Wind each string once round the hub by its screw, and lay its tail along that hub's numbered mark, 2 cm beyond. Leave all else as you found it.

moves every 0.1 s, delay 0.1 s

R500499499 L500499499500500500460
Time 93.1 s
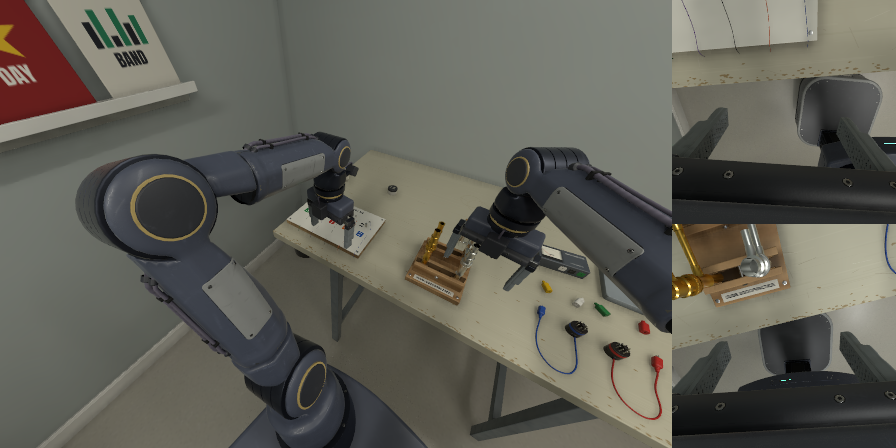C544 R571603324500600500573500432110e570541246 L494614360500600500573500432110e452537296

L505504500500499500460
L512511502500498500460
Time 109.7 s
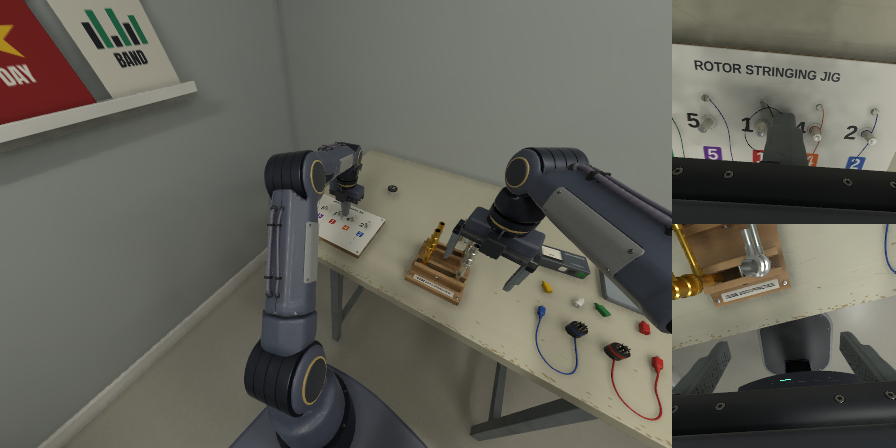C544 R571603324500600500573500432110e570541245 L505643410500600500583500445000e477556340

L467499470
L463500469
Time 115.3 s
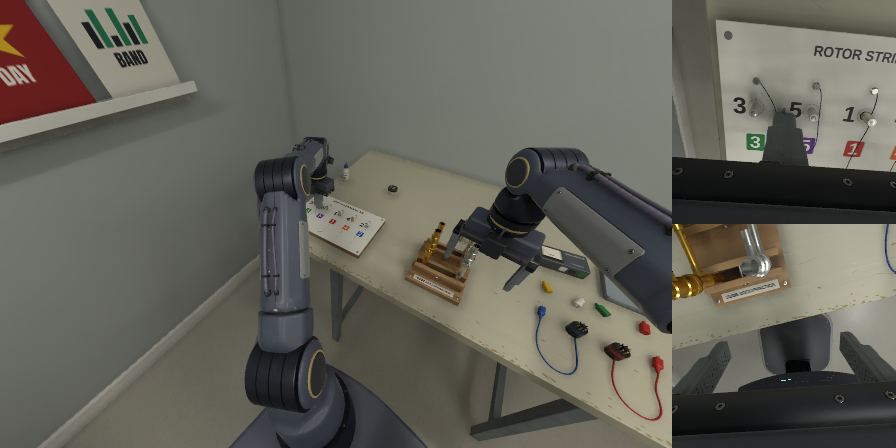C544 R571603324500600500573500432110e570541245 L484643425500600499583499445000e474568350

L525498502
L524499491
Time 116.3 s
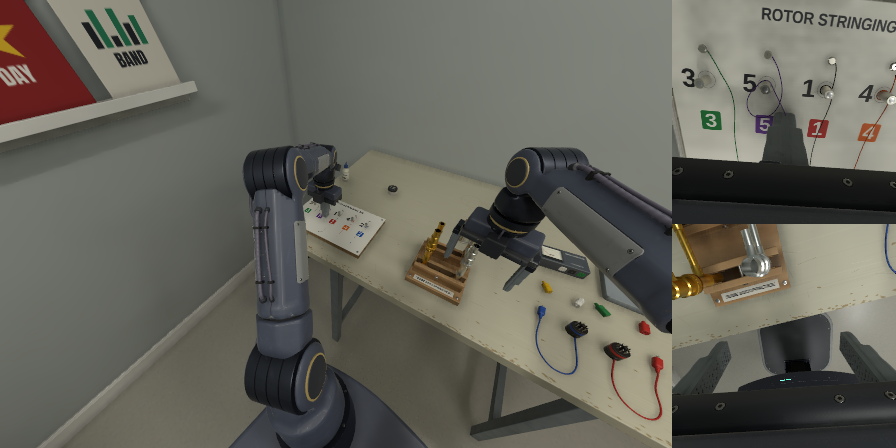C544 R571603324500600500573500432110e570541245 L484643408500600501583500445000e469553336

L467500472
L475500477
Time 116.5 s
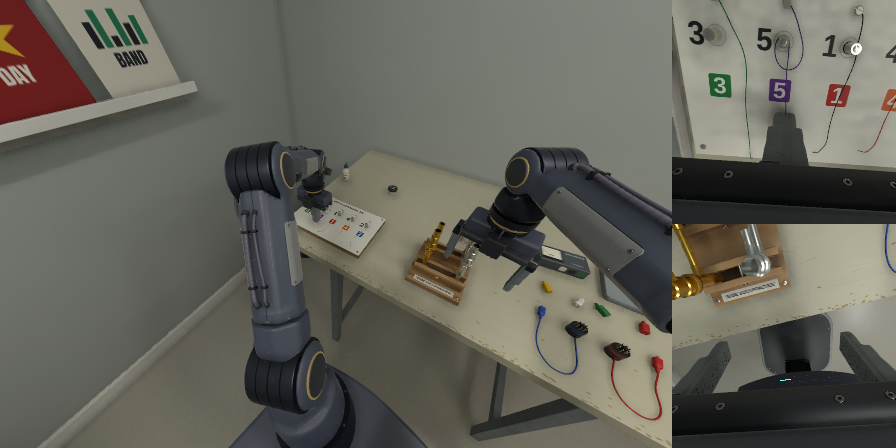C544 R571603324500600500573500432110e570541246 L478643404500600501583500445000e467551333

L483500482
L491499489
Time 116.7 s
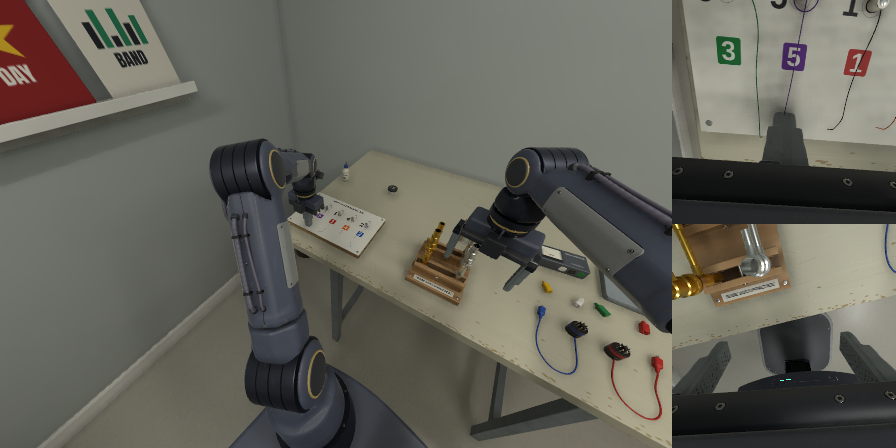C544 R571603324500600500573500432110e570541246 L472644398500600500583500445000e463548328

L497499495
hold
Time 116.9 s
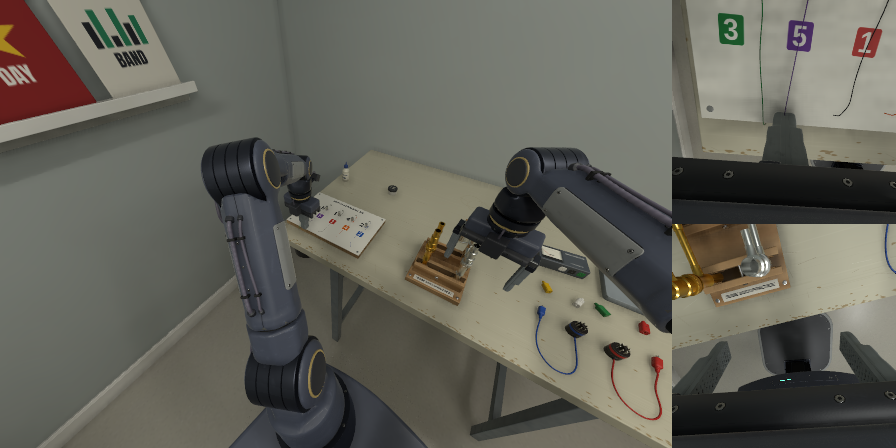C544 R571603324500600500573500432110e570541246 L470644397500600501583500445000e463547328

hold
hold
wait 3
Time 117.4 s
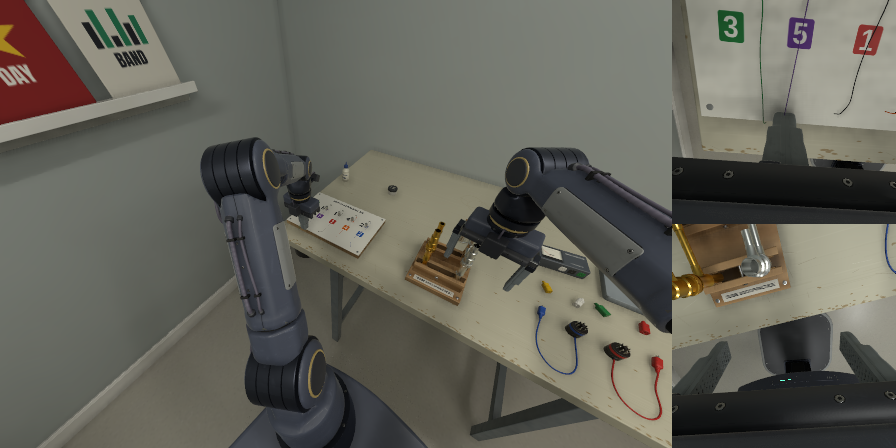C544 R571603324500600500573500432110e570541246 L470644397500600500583500445000e463547328

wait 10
L500499500
L501500501500500500515
hold
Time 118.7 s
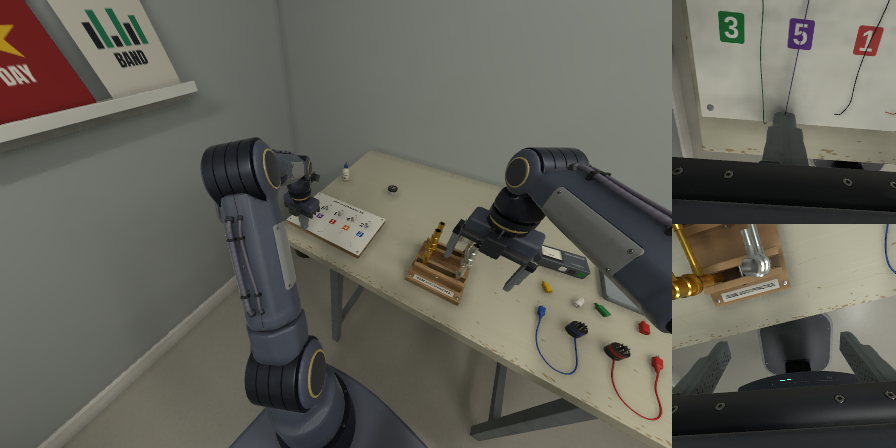C544 R571603324500600500573500432110e570541246 L470644397500600500583500445000e463547328

hold
hold
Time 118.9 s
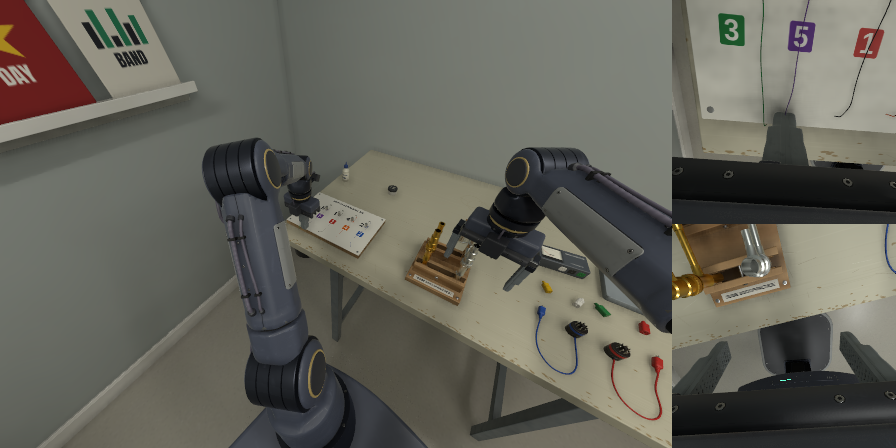C544 R571603324500600500573500432110e570541246 L471644397500600500583500445000e463548328

hold
hold
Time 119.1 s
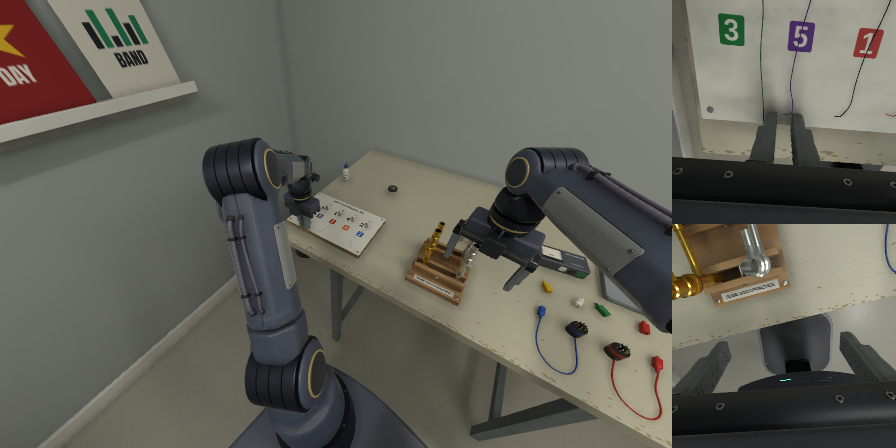C544 R571603324500600500573500432110e570541246 L471644397500600500583500445015e463548328

L499498498
L495494493
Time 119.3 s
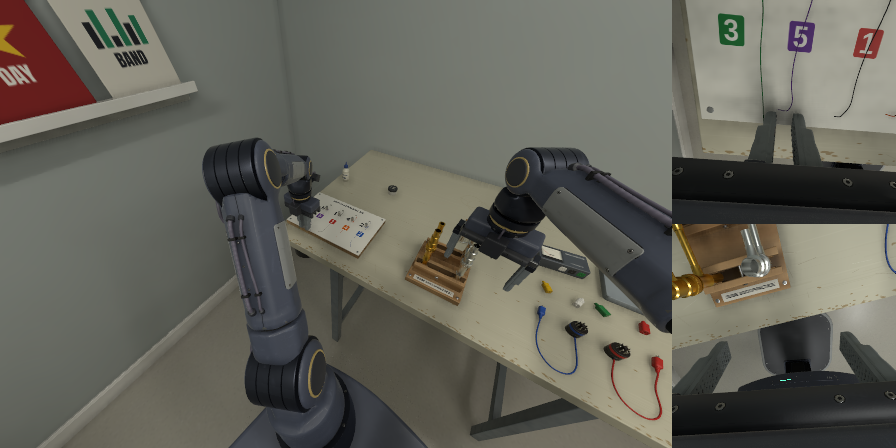C544 R571603324500600500573500432110e570541246 L471644397500600500583500445015e463548328

L490491489
L484493492
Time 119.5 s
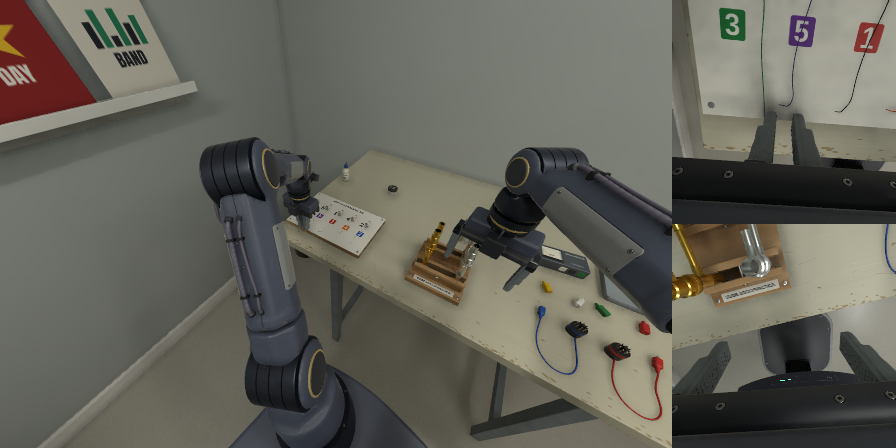C544 R571603324500600500573500432110e570541246 L469642395500600500583500445015e462546326

L481499498
L486508502
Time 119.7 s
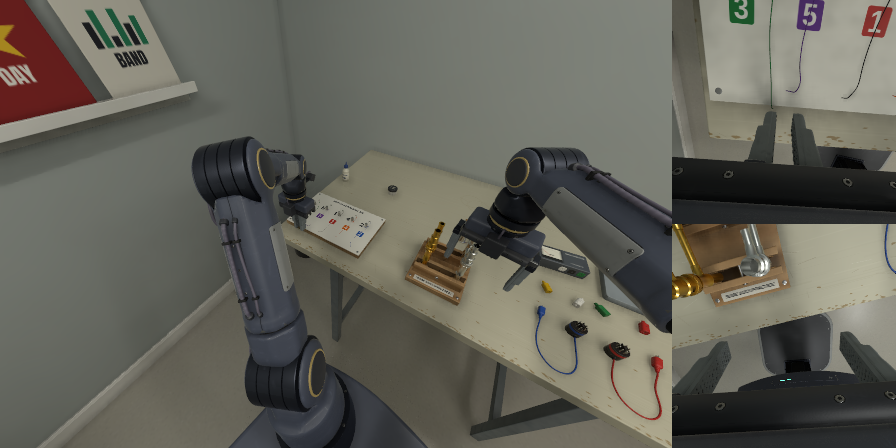C544 R571603324500600500573500432110e570541246 L465642395500600500583500445015e461546325

L495514501
L500514500
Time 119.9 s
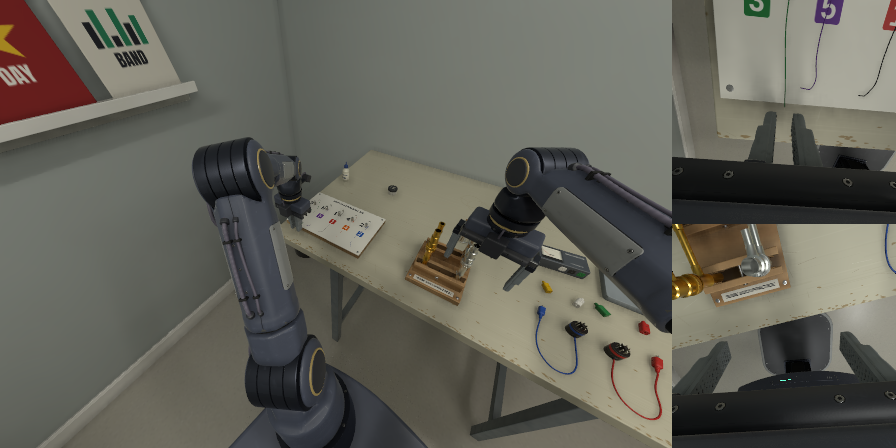C544 R571603324500600500573500432110e570541246 L463645395500600500584500445015e461547327

L500511499
L500505499
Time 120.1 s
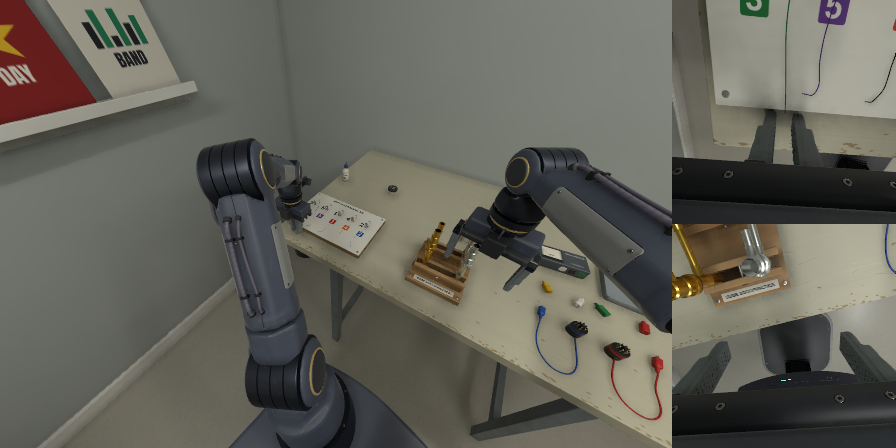C544 R571603324500600500573500432110e570541246 L463647395500600500583500445015e461548328

hold
hold
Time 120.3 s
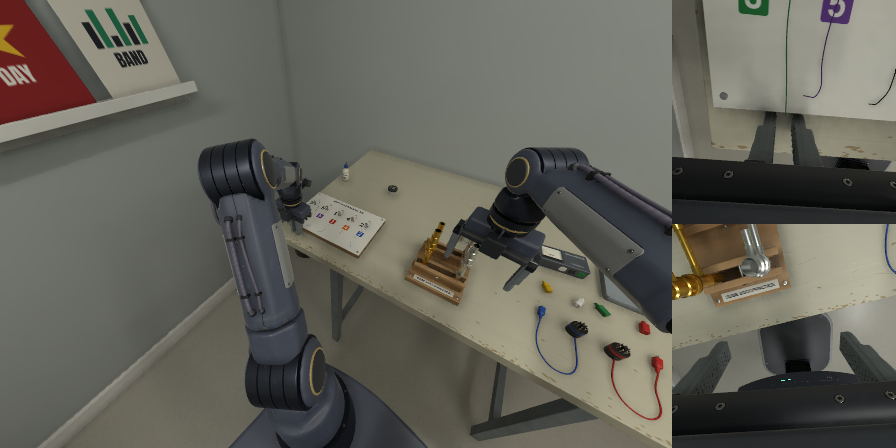C544 R571603324500600500573500432110e570541246 L463648395500600500583500445015e461548328

hold
L500499499500500501497
L500499499500500501496
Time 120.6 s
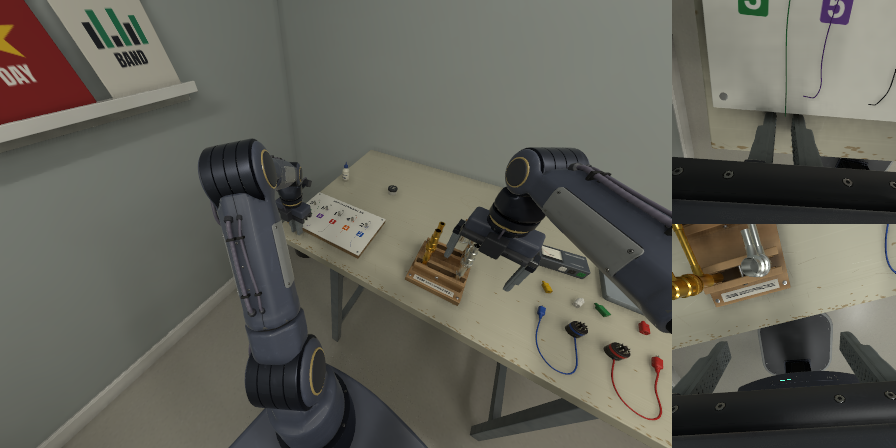C544 R571603324500600500573500432110e570541246 L464648395500600500583500445015e461548328

L500499499500500500500
hold
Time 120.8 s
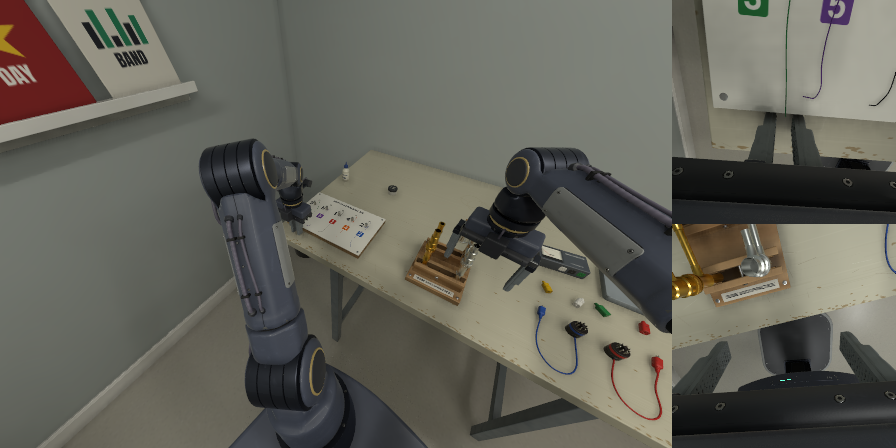C544 R571603324500600500573500432110e570541246 L463648395500600500583500445011e462548328

L500499498500500500497
hold
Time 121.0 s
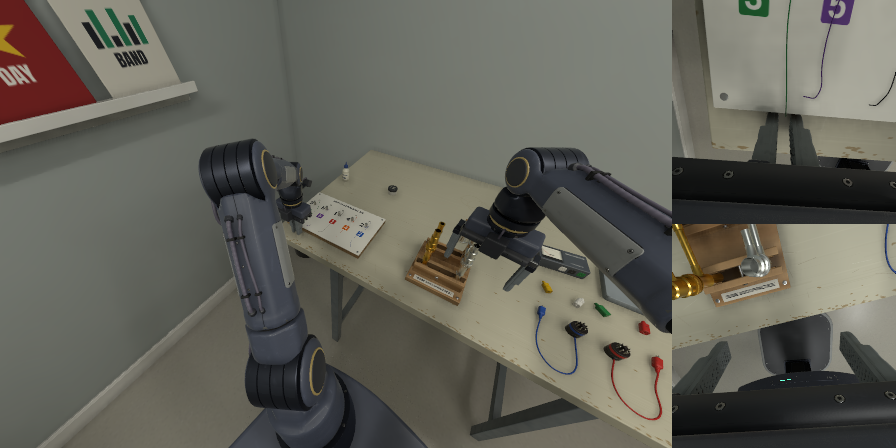C544 R571603324500600500573500432110e570541246 L463648395500600500584500445006e462548329

L500499499500500500497
hold
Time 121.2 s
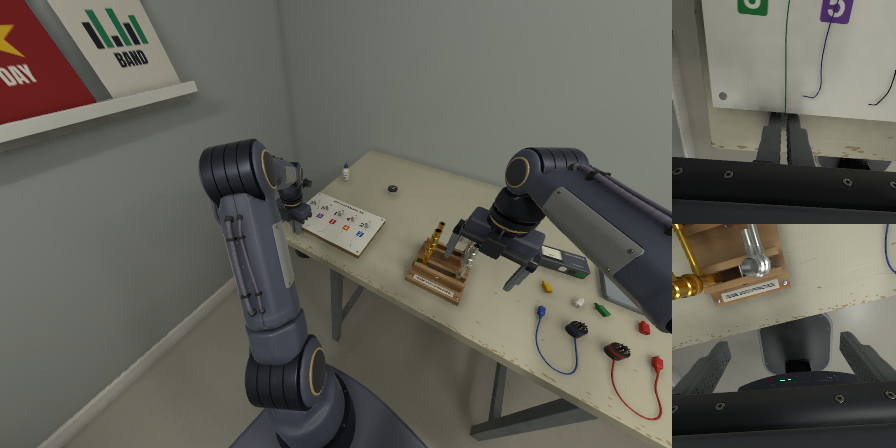C544 R571603324500600500573500432110e570541246 L463648395500600500583500445000e462548328

hold
hold
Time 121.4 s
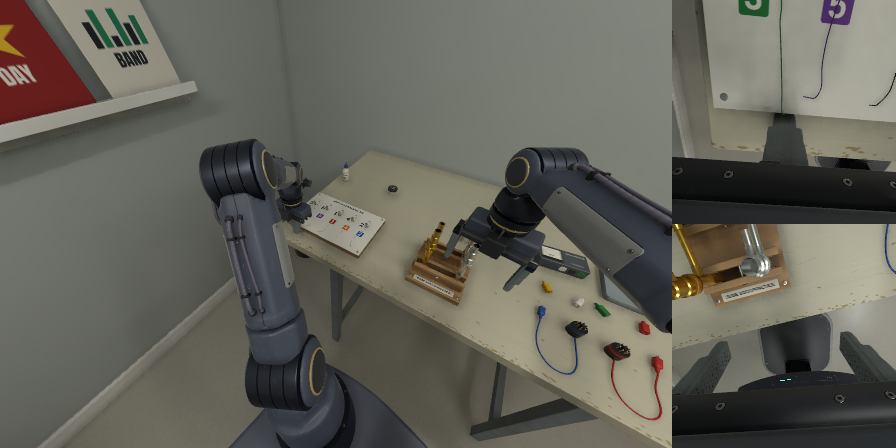C544 R571603324500600500573500432110e570541246 L463648395500600500583500445000e462548329

L500494499
L501484499
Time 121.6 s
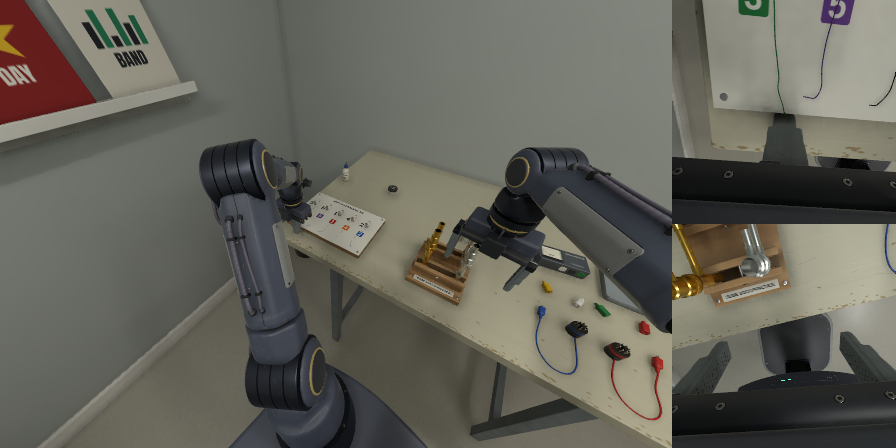C544 R571603324500600500573500432110e570541246 L463648395500600500584500445000e462548328

L503481505
L506487517
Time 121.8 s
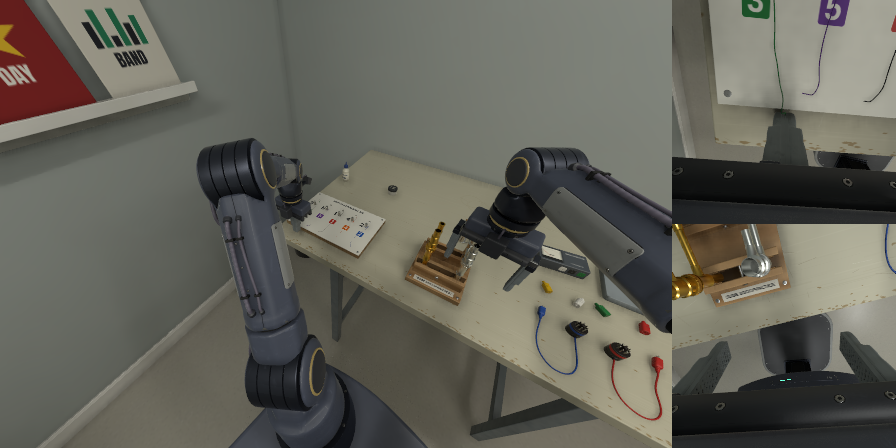C544 R571603324500600500573500432110e570541246 L464645396500600500584500445000e462548328

L508495532
L508499545
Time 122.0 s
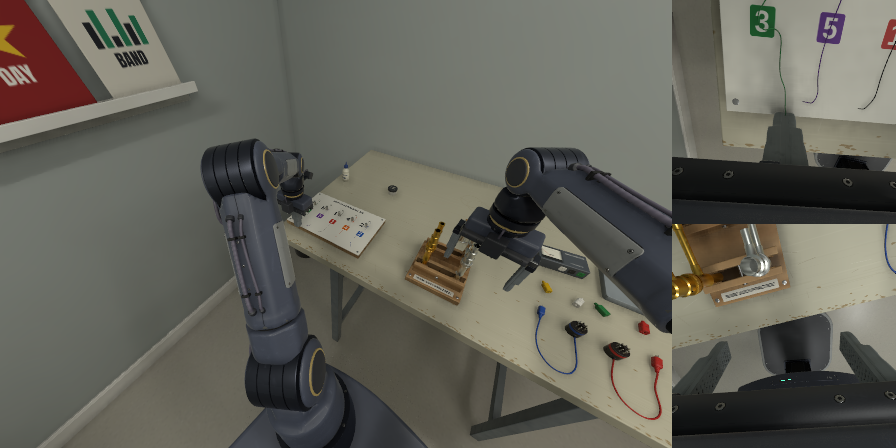C544 R571603324500600500573500432110e570541246 L465643403500600500583500445000e463550332

L507500552
L506500555
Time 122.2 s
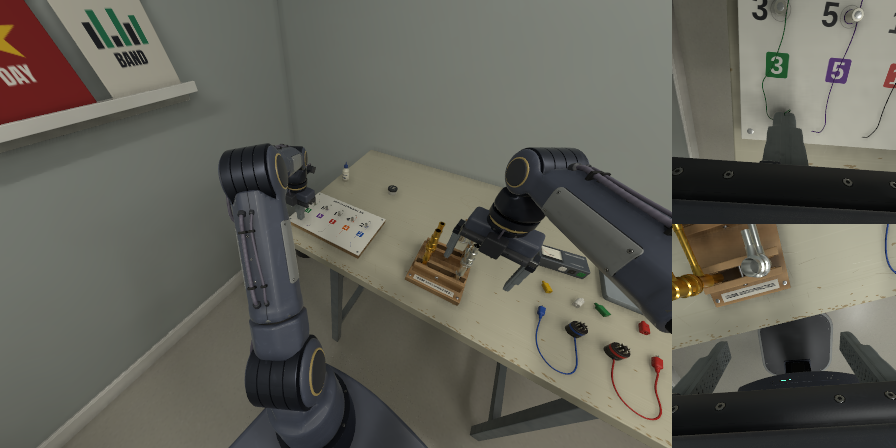C544 R571603324500600500573500432110e570541246 L467643414500600499583500445000e465557340

L507500549
L510499541
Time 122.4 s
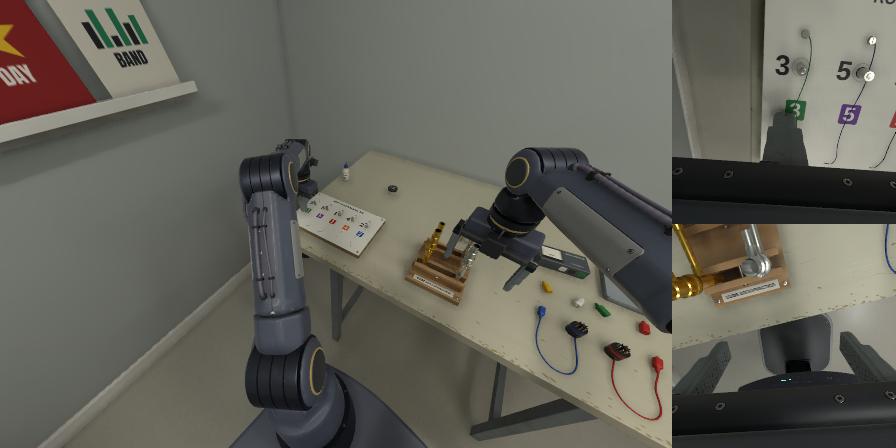C544 R571603324500600500573500432110e570541245 L468643422500600499583500445000e467562344

L515498532502500500500
L519498522
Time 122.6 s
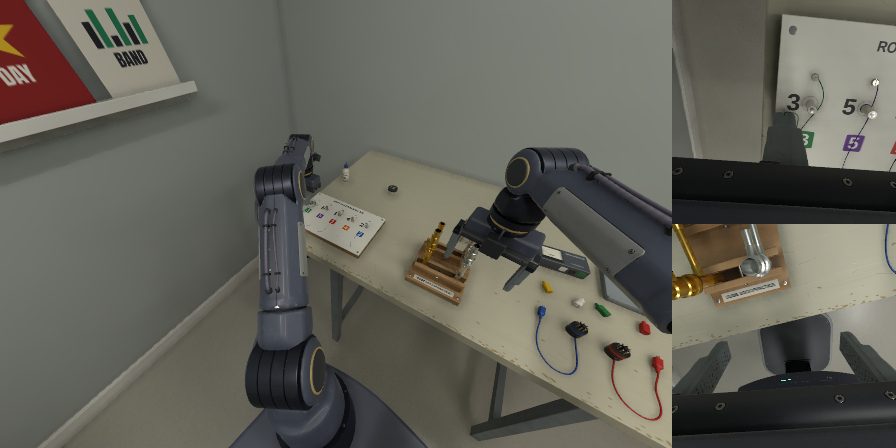C544 R571603324500600500573500432110e570541245 L471643431500600499583500445000e470574353

L523498513502500499500
L525499503501500500500
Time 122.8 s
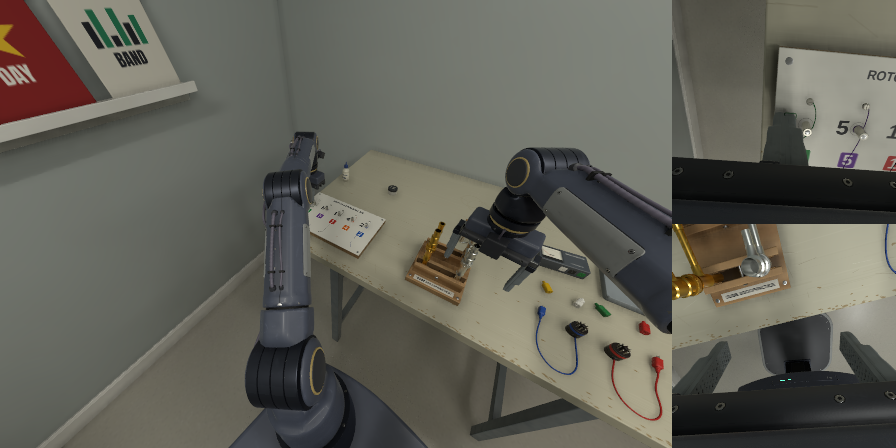C544 R571603324500600500573500432110e570541245 L476643435500600500583500445000e473578356

L523498492500500501500
L520498483
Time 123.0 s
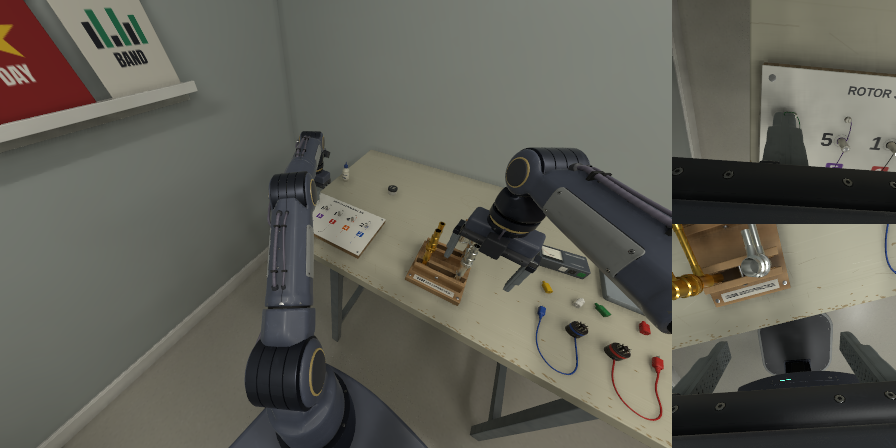C544 R571603324500600500573500432110e570541245 L480643434500600500583501445000e475577355

L510498477
L499499473
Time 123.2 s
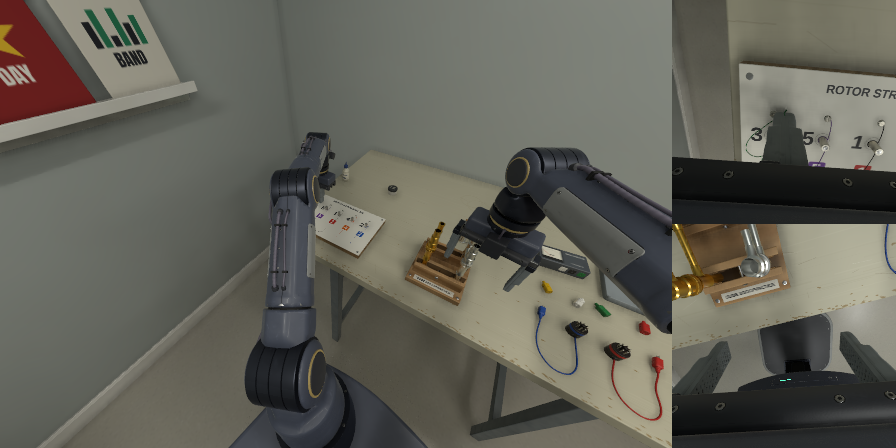C544 R571603324500600500573500432110e570541245 L483643431499600500583501445000e476574354

L487499470
L476499469e480475479
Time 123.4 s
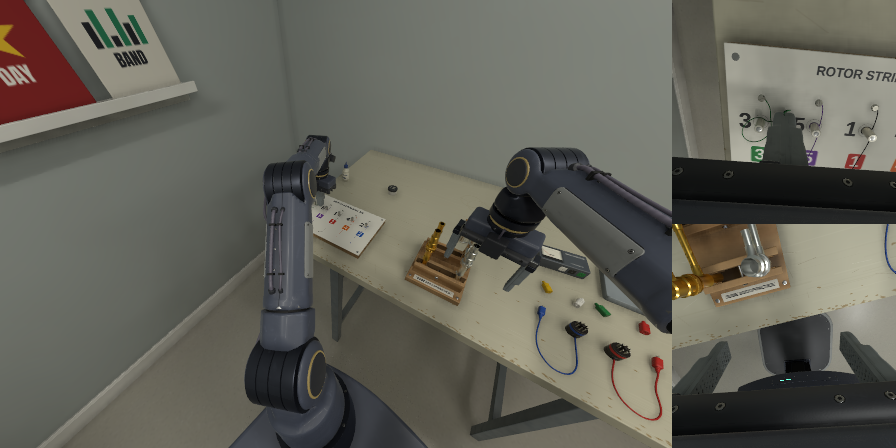C544 R571603324500600500573500432110e570541245 L481643424499600500583501445000e473565348

L468499469
L464500469
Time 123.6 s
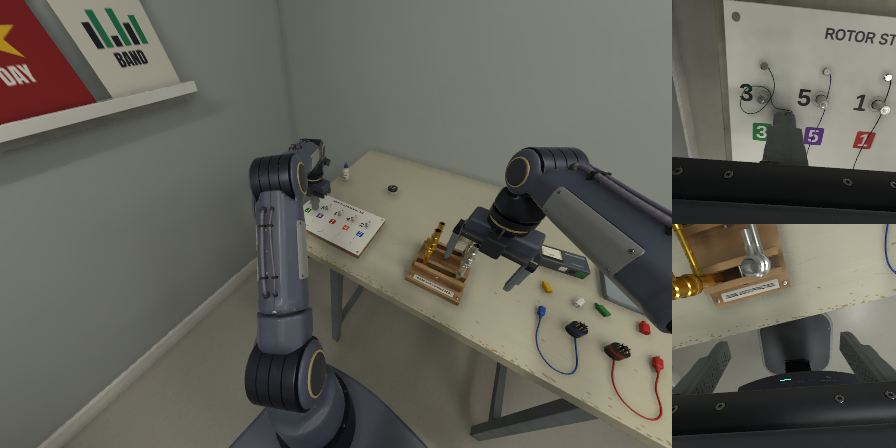C544 R571603324500600500573500432110e570541245 L475643418499600500583501445000e468560343

L463500470
L466500472
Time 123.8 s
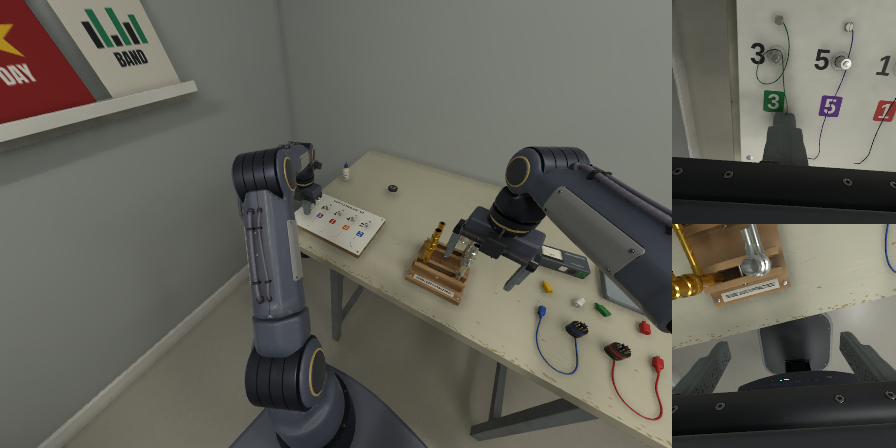C544 R571603324500600500573500432110e570541245 L467643412499600501583501445000e465556338

L473500476
L482500482
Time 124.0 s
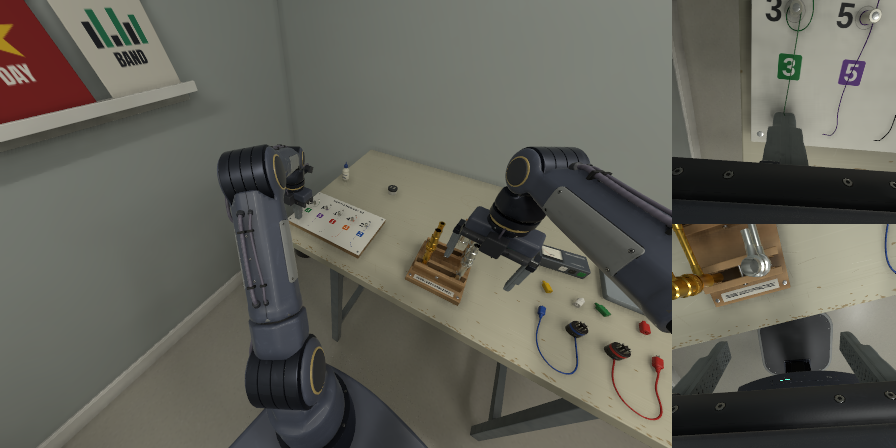C544 R571603324500600500573500432110e570541245 L462643408499600501583501445000e463554336

L490499488
hold
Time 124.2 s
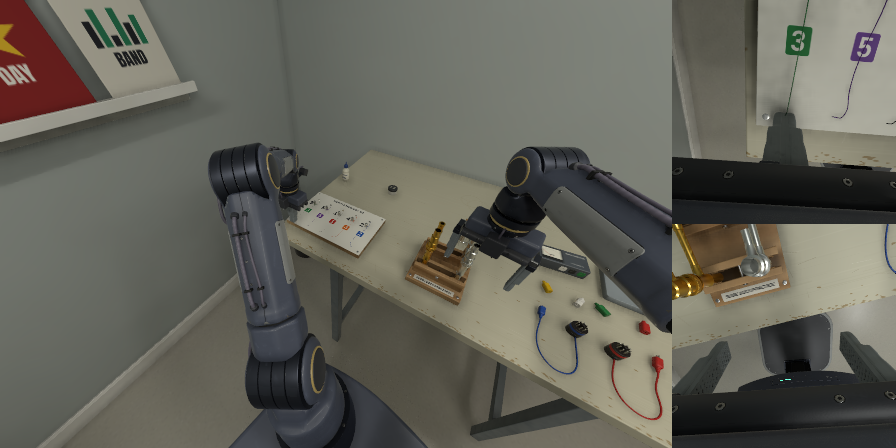C544 R571603324500600500573500432110e570541246 L459643404499600501583501445000e461552333

hold
hold
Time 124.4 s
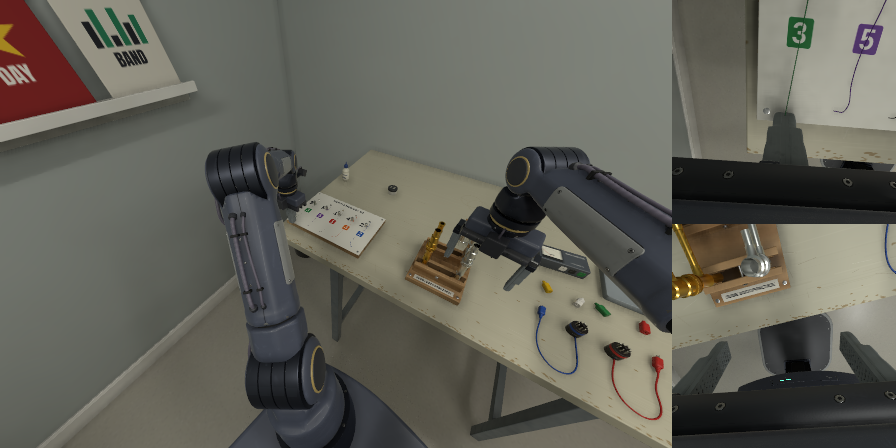C544 R571603324500600500573500432110e570541246 L459643404499600500583501445000e461551332

L501500500499500500500
L502500501499500499515
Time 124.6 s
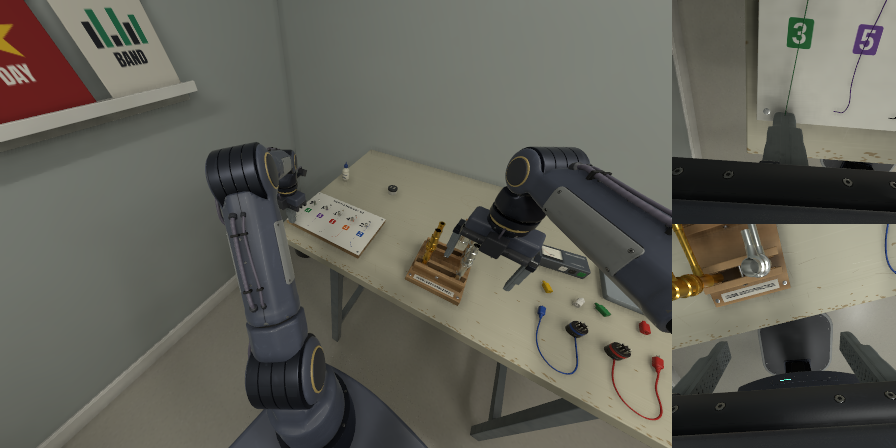C544 R571603324500600500573500432110e570541246 L459643404499600500583501445000e461551333

hold
hold
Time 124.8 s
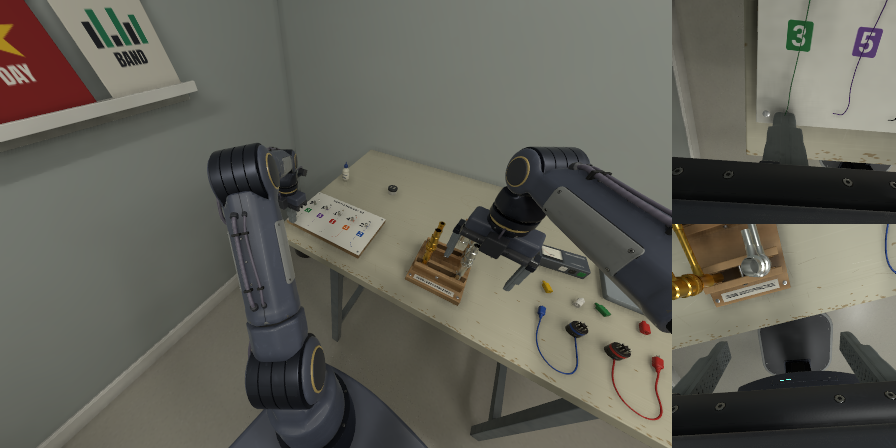C544 R571603324500600500573500432110e570541245 L459644405500600499583499445000e461552333

hold
hold
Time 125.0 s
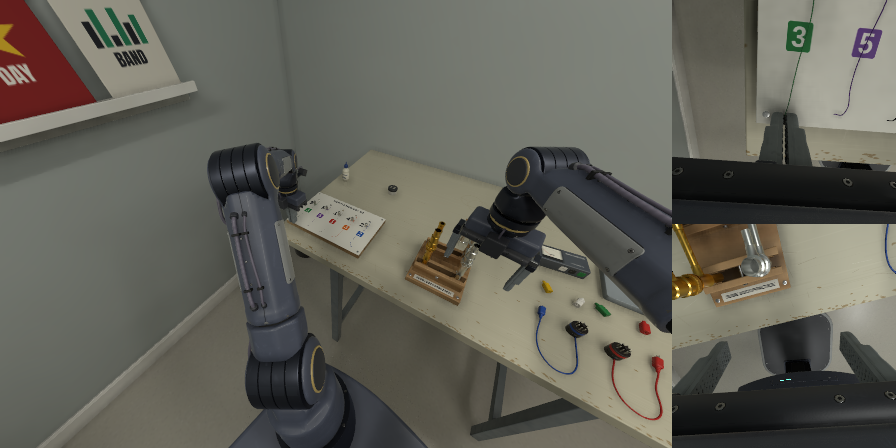C544 R571603324500600500573500432110e570541246 L459644405500600499583499445015e461552334

hold
L499497498
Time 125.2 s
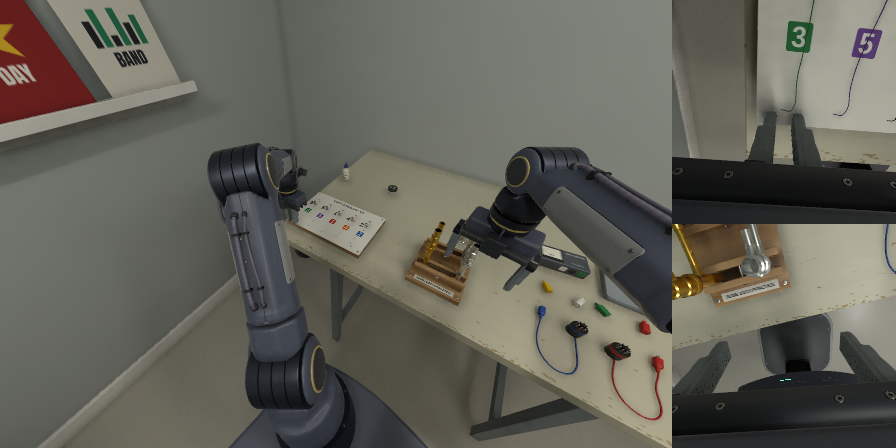C544 R571603324500600500573500432110e570541245 L459644405500600499583499445015e461552334

L496491494
L493481490501500501540
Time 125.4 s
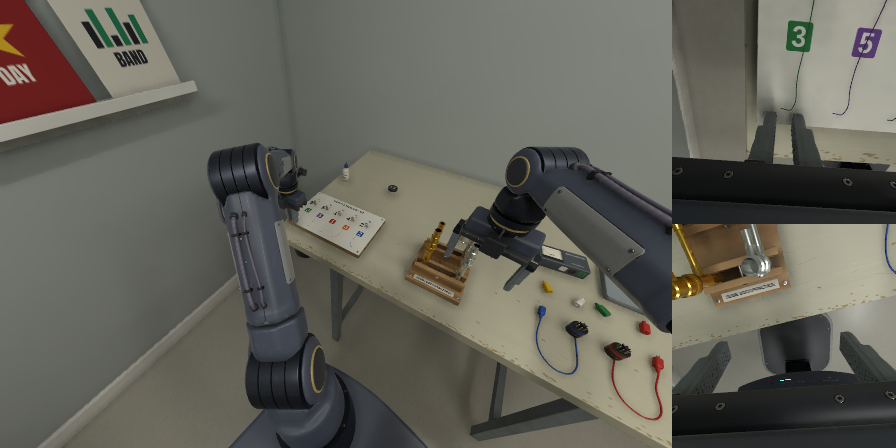C544 R571603324500600500573500432110e570541245 L459643404500600499583499445015e461552332

L493466488501500501540
L495452490500500500540
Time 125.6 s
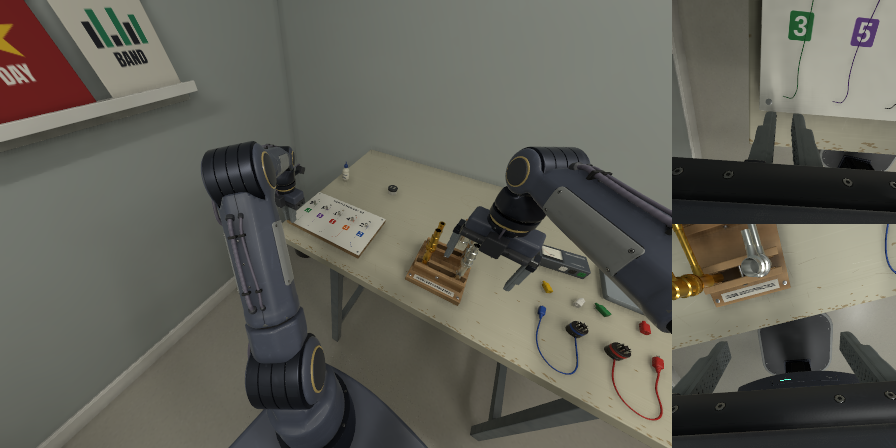C544 R571603324500600500573500432110e570541245 L457636402499600500583501445015e460549328

L499446496500500500540
L501446500500500500540
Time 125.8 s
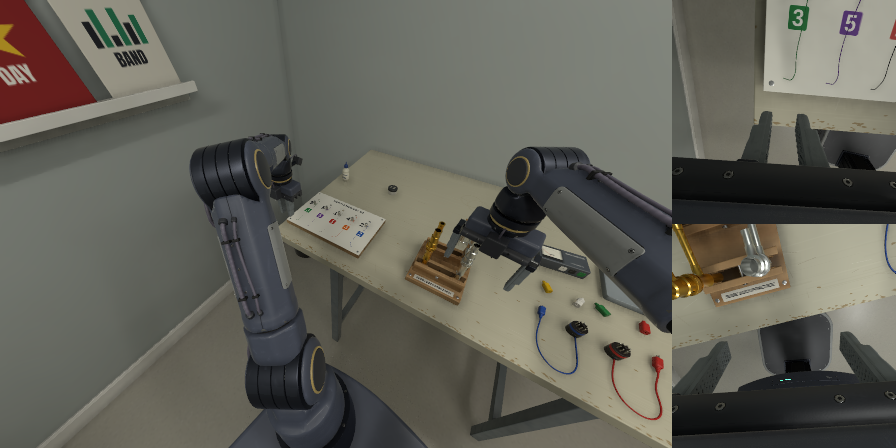C544 R571603324500600500573500432110e570541246 L457628401500600500583500445030e460547327

L503453502500500500540
L503464503499500500540
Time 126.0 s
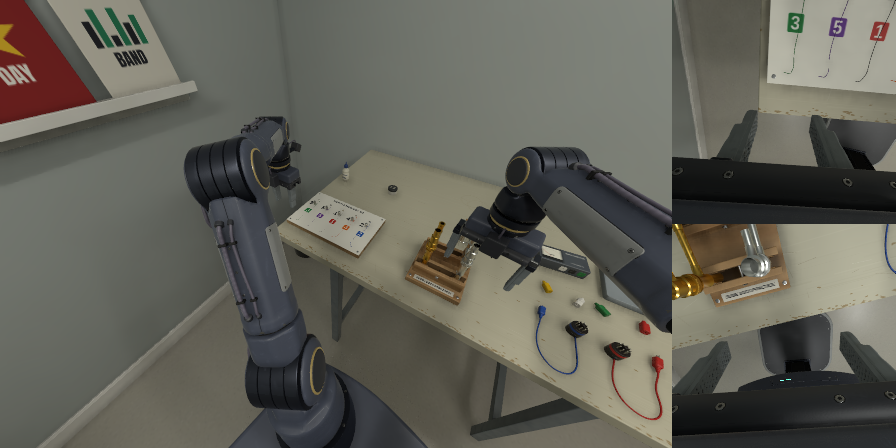C544 R571603324500600500573500432110e570541246 L457616402500600500584500445055e460545324

L502479502499500500540
L500492500500500500540
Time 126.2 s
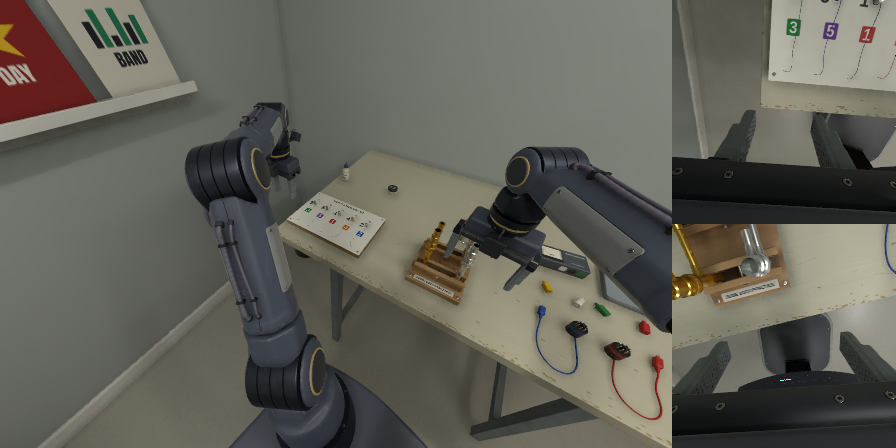C544 R571603324500600500573500432110e570541246 L458610402500600500584500445069e460546324

L500499498500500500540
L500499498500500500527
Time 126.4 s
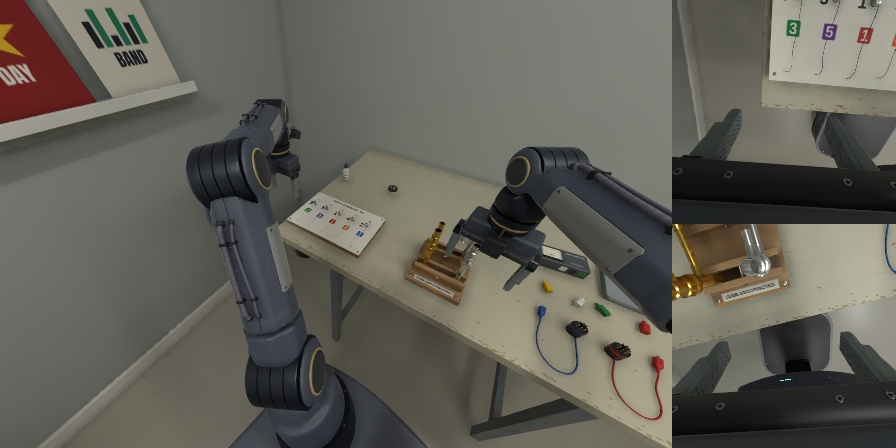C544 R571603324500600500573500432110e570541246 L458610402500600500584500445095e460546324

hold
hold
